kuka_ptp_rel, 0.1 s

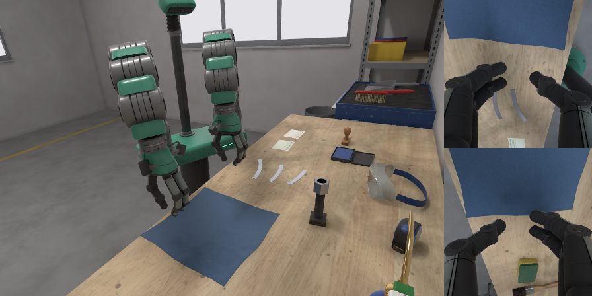R joints 21 18 -3 6 8 32 -39, 763 -395 1024, 13 6 -99, 91 40 14, 31, tips 0 -25 145, 12 23 146, -12 23 146. L joints -30 17 -2 7 -1 34 56, 652 -152 1031, 5 3 -100, -91 -40 -6, 31, tips 0 24 145, 12 -23 147, -12 -23 147. Camera 1289 -544 1400, -79 45 -41, 52 85 -6

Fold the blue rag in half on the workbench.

R: PTP_REL {A1 0.10, A2 0.37, A3 0.13, A4 -0.62, A5 -0.15, A6 0.47, A7 -0.14}
R: GRIP(31.3)
L: PTP_REL {A1 -0.09, A2 0.44, A3 -0.07, A4 -0.59, A5 -0.01, A6 0.35, A7 0.24}
L: GRIP(31.0)
